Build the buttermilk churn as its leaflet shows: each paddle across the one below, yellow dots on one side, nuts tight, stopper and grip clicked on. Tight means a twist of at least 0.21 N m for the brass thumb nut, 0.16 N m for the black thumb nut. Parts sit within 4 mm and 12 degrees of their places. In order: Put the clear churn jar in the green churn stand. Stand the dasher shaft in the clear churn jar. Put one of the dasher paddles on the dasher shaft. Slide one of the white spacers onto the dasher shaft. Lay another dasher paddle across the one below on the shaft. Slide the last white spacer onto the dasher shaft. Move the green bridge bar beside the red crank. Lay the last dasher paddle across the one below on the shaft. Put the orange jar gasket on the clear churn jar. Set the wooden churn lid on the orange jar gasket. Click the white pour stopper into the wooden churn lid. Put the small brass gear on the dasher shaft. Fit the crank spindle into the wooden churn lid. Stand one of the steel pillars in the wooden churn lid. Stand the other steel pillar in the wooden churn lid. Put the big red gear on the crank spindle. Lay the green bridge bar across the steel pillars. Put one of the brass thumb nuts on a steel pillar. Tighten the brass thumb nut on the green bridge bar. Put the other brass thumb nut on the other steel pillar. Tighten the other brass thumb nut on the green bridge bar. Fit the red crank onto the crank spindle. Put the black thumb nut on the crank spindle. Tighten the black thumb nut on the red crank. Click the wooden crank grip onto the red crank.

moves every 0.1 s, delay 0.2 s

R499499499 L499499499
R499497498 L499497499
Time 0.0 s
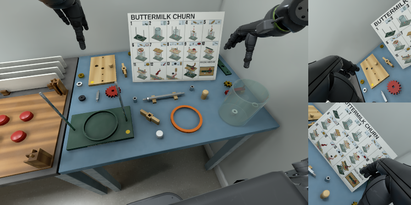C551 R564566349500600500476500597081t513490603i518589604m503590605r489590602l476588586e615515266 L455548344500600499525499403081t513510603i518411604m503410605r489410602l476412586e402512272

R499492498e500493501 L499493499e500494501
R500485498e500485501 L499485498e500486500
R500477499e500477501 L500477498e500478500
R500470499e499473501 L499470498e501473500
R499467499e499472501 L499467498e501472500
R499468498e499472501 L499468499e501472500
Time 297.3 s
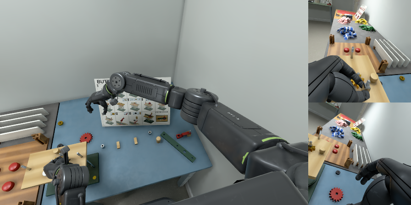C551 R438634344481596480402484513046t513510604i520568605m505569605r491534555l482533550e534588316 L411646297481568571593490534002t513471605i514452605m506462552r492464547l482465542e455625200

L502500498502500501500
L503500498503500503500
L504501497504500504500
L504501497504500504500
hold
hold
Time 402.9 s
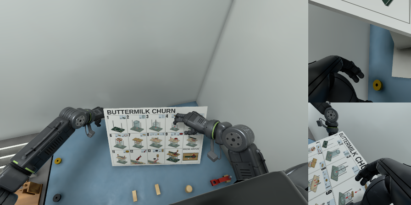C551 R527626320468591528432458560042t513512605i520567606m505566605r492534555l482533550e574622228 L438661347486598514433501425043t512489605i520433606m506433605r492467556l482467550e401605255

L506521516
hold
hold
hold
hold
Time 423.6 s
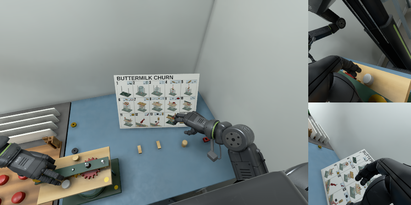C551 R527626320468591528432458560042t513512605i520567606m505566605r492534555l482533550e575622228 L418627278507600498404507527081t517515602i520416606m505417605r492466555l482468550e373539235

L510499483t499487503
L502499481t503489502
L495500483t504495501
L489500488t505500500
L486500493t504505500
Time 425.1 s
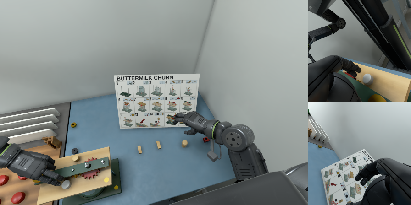C551 R527626320468591528432458560042t513512605i520567606m505566605r492534555l482533550e574622228 L418627277507600498404507527081t513515601i520416606m505417605r492466555l482468550e373539234

L509500485t500491502
L504500482t504491502
L497500482t506492502
L491500484t509498501e498505480
L486500489t512505500e498505482
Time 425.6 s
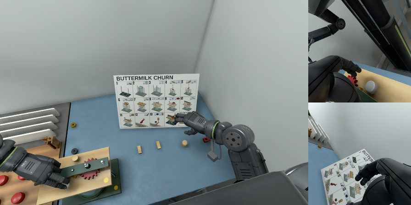C551 R527626320468591528432458560042t513512605i520567606m505566605r492534555l482533550e574622227 L422627273507600498404507528078t501507601i520416606m505417605r492466555l482468550e372540230

L483501495t515510499e499504489
L482502503t516514498e500502499
L483502511t515516495
L488501517t510517495
L496500519
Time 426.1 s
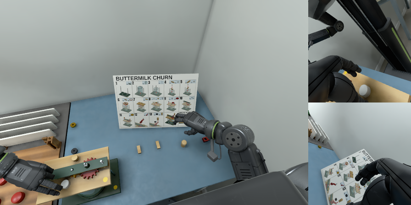C551 R527626320468590528432457559042t513512605i520567606m505566605r492534555l482533550e573622229 L417627271507600498404507528063t512492606i520416606m505417605r492466555l482468550e371541227

L507500516t500506498
L514499511t497500501
L518499503t495497502
L519499497t492493503
L518500490t490490504
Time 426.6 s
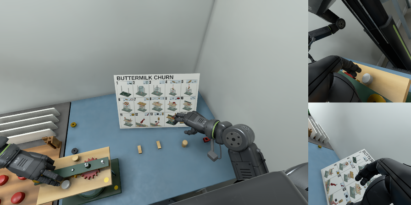C551 R527626320468591528432458560042t513512605i520567606m505566605r492534555l482533550e575622228 L417627277507600498404507527081t525514600i520416606m505417605r492466555l482468550e373538234

L515500485t491489504
L509500481t498489503
L500500480t503490503
L492500483t507492503
L486501488t511496502e498506482
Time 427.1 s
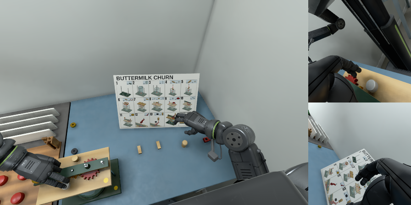C551 R527626320468591528432458560042t513512605i520567606m505566605r492534555l482533550e574621227 L422627274506600498404506528079t503508602i520416606m505417605r492466555l482468550e372539231

L483502495t513501502e498504487
L481502501t514507500e499502494
L480502506t511512499e499501498
L480502508t509518498e500500503
L484501512t501519497
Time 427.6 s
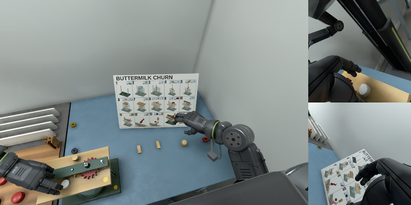C551 R527626320468590528432457560042t513512605i520567606m505566605r492534555l482533550e573622229 L417627272507600498404507528061t515489606i520416606m505417605r492466555l482468550e371541227

L492500513t496512498
L500499510t494501500
Lt494497501
Lt495495501
hold
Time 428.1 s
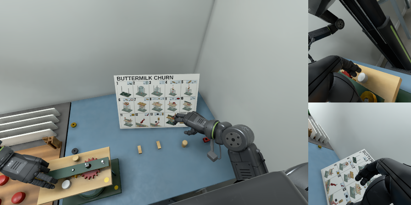C551 R527626320468591528432458560042t513512605i520567606m505566605r492534555l482533550e574622228 L413628276507600498404507527080t516509604i520416606m505417605r492466555l482468550e373540230

L500500499
hold
L503500498
L507500497
L511500499
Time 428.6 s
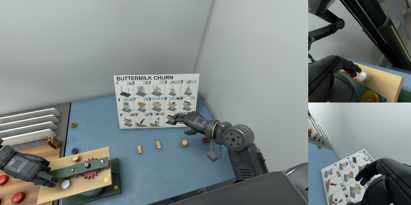C551 R527626320468591528432458560042t513512605i520567606m505566605r492534555l482533550e574622228 L413628276507600498404507527076t513505605i520416606m505417605r492466555l482468550e373540231

L512500504
L514500507
L516500506t498495501
L518499502t498493502
L518499496t499491502
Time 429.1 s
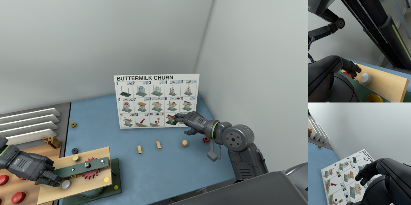C551 R527626320468591528432458560042t513512605i520567606m505566605r492534555l482533550e575622228 L416628277507600498404507527081t514510603i520416606m505417605r492466555l482468550e373539234

L515499490t501490503
L511499485t503490503
L505499483t505491502
L499500482t506494501
L493500485t508498500
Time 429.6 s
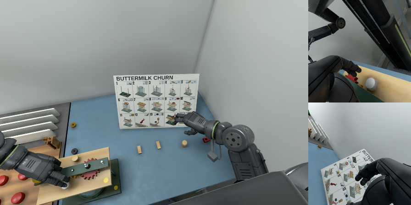C551 R527626320468591528432458560042t513512605i520567606m505566605r492534555l482533550e574621227 L422628275506600498404507528076t508505604i520416606m505417605r492466555l482468550e373539234

L488500489t503504499e498503482
L486500495t500507499e499502488
L486500501t499508499
L487500507t497510499
L490500513t496511498
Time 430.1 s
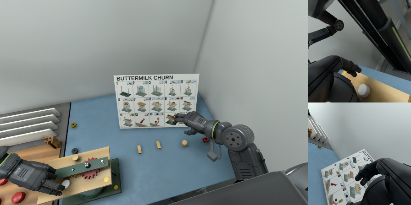C551 R527626320468591528432458560042t513512605i520567606m505566605r492534555l482533550e574622228 L419628271507600498404507527068t515497606i520416606m505417605r492466555l482468550e372541228

L494500516t493510498
L500499517t491508497
L507499516t490505498
L514499512t491500499
L517500505t496497501
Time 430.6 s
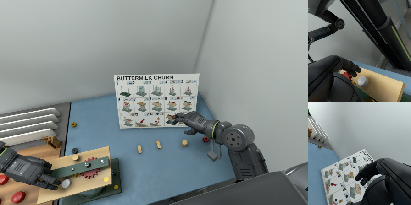C551 R527626320468591528432458560042t513512605i520567606m505566605r492534555l482533550e575622228 L415628275507600498404507527081t515511603i520416606m505417605r492466555l482468550e373539233

L517499499t501495502
L517499494t504495502
L518499493t505494502
L513500497t506493502
L502499507t506493502
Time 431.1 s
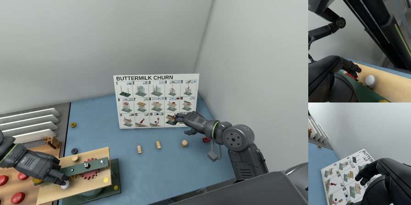C551 R527626320468591528432458560042t513512605i520567606m505566605r492534555l482533550e574622228 L421628277507600498404507527081t508510603i520416606m505417605r492466555l482468550e374538236

L488499512t502498500
L477499510t499501500
L473500500
L475500489e496504478
L482499484
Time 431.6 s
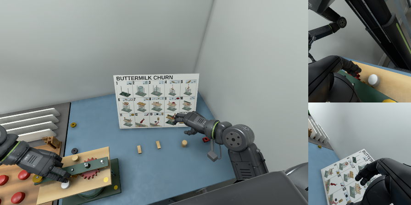C551 R527626320468591528432458560042t513512605i520567606m505566605r492534555l482533550e574622228 L419628280507600498404507527075t513504605i520416606m505417605r492466555l482468550e373539236

hold
L497499494
hold
hold
L501500499
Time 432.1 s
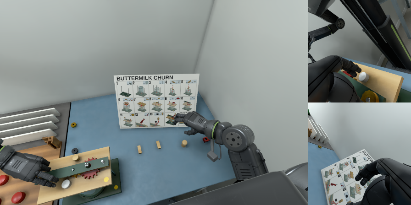C551 R527626320468591528432458560042t513512605i520567606m505566605r492534555l482533550e574622228 L413628276507600498404507527076t513505605i520416606m505417605r492466555l482468550e372540231

L501497499
L501485499
L500472503500498501500t500499500i500501500m500502500
L497472514501490501500t500493500i500507500m500508500
L493480526501481502500t500490500i500510500m500512500
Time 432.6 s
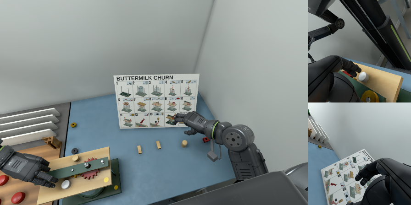C551 R527626320468591528432458560042t513512605i520567606m505566605r492534555l482533550e574622228 L412626276507600498404507527076t513505605i520416606m505417605r492466555l482468550e372540228

L489492538502473503500t500490499i500510499m500512499
L486498545502469504500t500491499i500509499m500505499e502491513
L485502548503467505500t500497500i500503500m500505500e503490518
L485503549503466505500t500496500i500504500e504489521
L485503549503465505500t500496500i500502500l501500499
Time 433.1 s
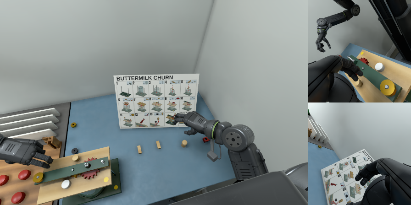C551 R527626320468591528432458560042t513512605i520567606m505566605r492534555l482533550e574622228 L408620289503600501400503496050t513492604i520430605m505430605r492466555l482468550e373537230

L485503549503465505500t500499500l501500500
L485503549504466505500t500499500i500501500m500502500
L485503550504466505500t500494500i500504500m500504500r500500499l500499499
L484503550504466505500t500499500i500501500m501500500r500501500l500499500e510492532
L485503549504466505500m500499500e512491534
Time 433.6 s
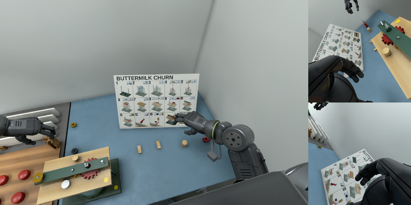C551 R527626320468591528432458560042t513512605i520567606m505566605r492534555l482533550e574622228 L401621310495600503414497450044t513489605i520432605m505433605r492466555l482468550e376533241

L487502545504469504500r500500501l500500501e514492535
L489501539503473504500e516489534
L493501525502482503500e513492525
Le508495514
hold
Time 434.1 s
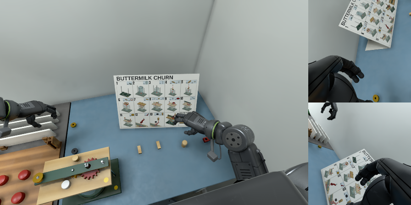C551 R527626320468591528432458560042t513512605i520567606m505566605r492534555l482533550e574621228 L395623329488599502444495417043t513488605i520433605m505433605r492466556l482467550e381529254

L501499500
hold
hold
hold
L501499499
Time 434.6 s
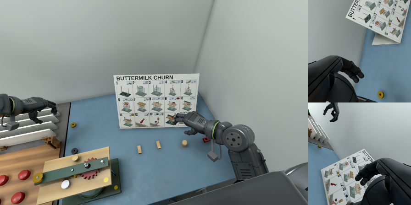C551 R527626320468591528432458560042t513512605i520567606m505566605r492534555l482533550e574622228 L395623331486599503448495414043t513488605i520433605m505433605r492466556l482467550e382528256

Le501498501
Le503496503
hold
hold
hold
hold
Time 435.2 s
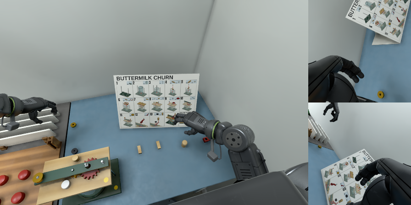C551 R527626320468591528432458560042t513512605i520567606m505566605r492534555l482533550e574622228 L395623331486599503448495415043t513488605i520433605m505433605r492466556l482467550e383527256

L497520510501489501500
L493541520502479503500
L492552525502474504500e535517562
L496539520502481503500e531513549
L500519510502490501500
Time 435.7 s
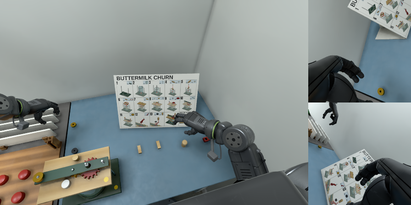C551 R527626320468591528432458560042t513512605i520567606m505566605r492534555l482533550e574622228 L392633336484599501464495407043t513488605i520433605m505433605r492466556l482467550e388531268

L501505502
hold
L500499498
hold
hold
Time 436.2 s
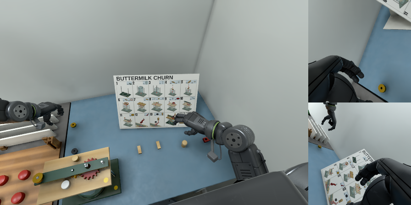C551 R527626320468591528432457560042t513512605i520567606m505566605r492534555l482533550e574621228 L392638338483599501473496404043t513488605i520433605m505433605r492466556l482467550e392532274

hold
L501476499
L501453499
L500435501500498500500
L500434502500497501500
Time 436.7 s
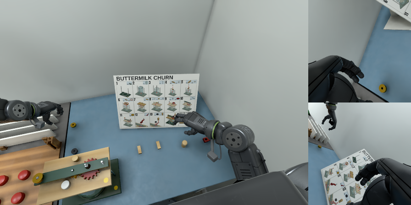C551 R527626320468591528432458560042t513512605i520567606m505566605r492534555l482533550e574621227 L392632338483599501473496404043t513488605i520433605m505433605r492466556l482467550e393528272

L500451503500496501500e506470486
L500472503e503485491
Le499497496
hold
hold
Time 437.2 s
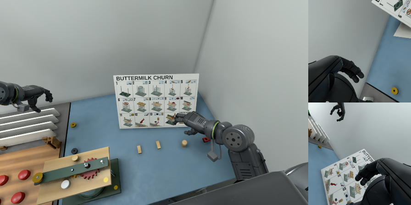C551 R527626320468591528432458560042t513512605i520567606m505566605r492534555l482533550e574622228 L392614340482598501476496403043t513488605i520433605m505433605r492466556l482467550e395516267

hold
hold
hold
L501500499
R500504499e500505501 L500504499e500505500
R500511499e500512501 L500511499e500512500
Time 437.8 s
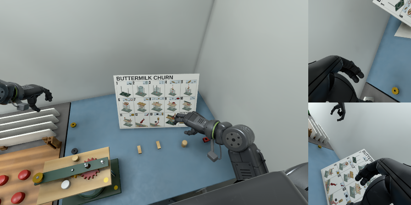C551 R527626320468591528432458560042t513512605i520567606m505566605r492534555l482533550e574622228 L392614340482598501477496403043t513488605i520433605m505433605r492466556l482467550e395516267

R501521499e500520500 L501520499e500521501
R501529499e500525499 L501528499e501527504
R501532499e500527499 L501531499e502529504
R501531499e500528500 L501531499e502529503
R501529499e500528500 L501529499e501529502
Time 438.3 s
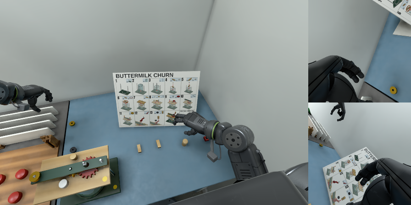C551 R527627320468591528432458560042t513512605i520567606m505566605r492534555l482533550e574623227 L392615340482598500477496403043t513488605i520433605m505433605r492466556l482467550e395517268

R501527499e500528501 L501527499e500528500
R500522499e500528503 L500522499e497527496
R500514500e500522504 L500513499e496520495
Re500513504 Le497511495
hold
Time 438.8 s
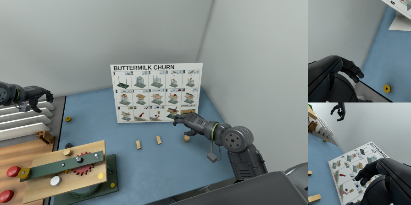C551 R527627320468591528432458560042t513512605i520567606m505566605r492534555l482533550e574621227 L392616340482598500476496403043t513488605i520433605m505433605r492466556l482467550e395516268

R501500499
hold
L501500499
hold
L501494499e497500496
L501480499e489499483
L500473501500498501500e490495481
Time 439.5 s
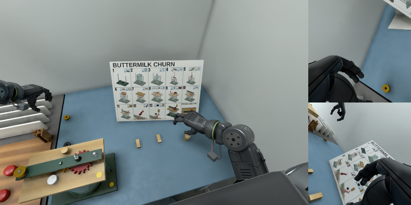C551 R527626320468591528432458560042t513512605i520567606m505566605r492534555l482533550e574622228 L392614340482598500477496403043t513488605i520433605m505433605r492466556l482467550e395516266

L498483504501493502500e502493497
L498497507502490502500e510496510
hold
L501503504
hold
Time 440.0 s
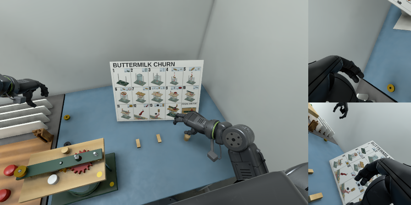C551 R527626320468591528432458560042t513512605i520567606m505566605r492534555l482533550e574622228 L391609342481598500484497401043t513488605i520433605m505433605r492466556l482467550e395514265

hold
hold
hold
hold
hold
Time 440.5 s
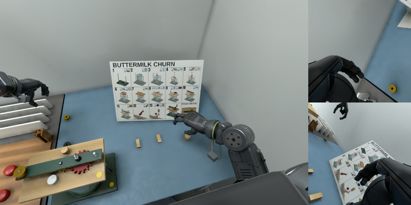C551 R527626320468591528432458560042t513512605i520567606m505566605r492534555l482533550e574622228 L391609342481598500485497401043t513488605i520433605m505433605r492466556l482467550e395514265

hold
hold
L499519504500497501500e486524502
L497537510500495502500e475548503
L494552514501492502500
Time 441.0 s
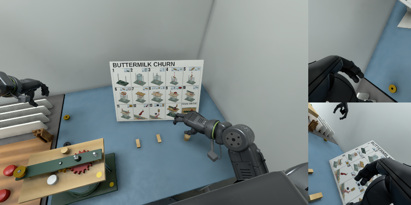C551 R527626320468591528432458560042t513512605i520567606m505566605r492534555l482533550e574622228 L391610342480598500486497401043t513488605i520433605m505433605r492466556l482467550e394515265

L491555516502491503500e495549522
L493545512503493502500e514527531
L498527507e517510525
Le510503513
hold
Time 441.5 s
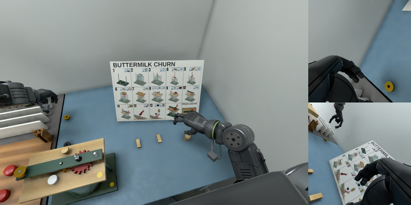C551 R527626320468591528432458560042t513512605i520567606m505566605r492534555l482533550e575622228 L389630347478597499496498400043t513488605i520433605m505433605r492466556l482467550e393532274

hold
hold
hold
hold
B500498500
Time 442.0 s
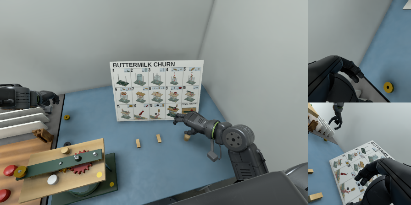C551 R527626320468591528432458560042t513512605i520567606m505566605r492534555l482533550e574622228 L389631348478597500496499400043t513488605i520433605m505433605r492466556l482467550e394532275

B500489500
B500475500
B500465500
B499465500
B499476500
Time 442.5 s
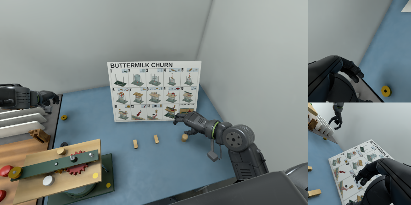C551 R528626320468591528432458560042t513512605i520567606m505566605r492534555l482533550e576621228 L390631348478598500496499400043t513488605i520433605m505433605r492466556l482467550e396532275

hold
hold
hold
hold
hold
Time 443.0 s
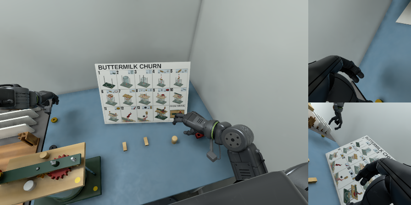C551 R527626320468591528432458559042t513512605i520567606m505566605r492534555l482533550e575622228 L389631348478598500496499400043t513488605i520433605m505433605r492466556l482467550e394532275

hold
hold
hold
hold
L500487499e502490498
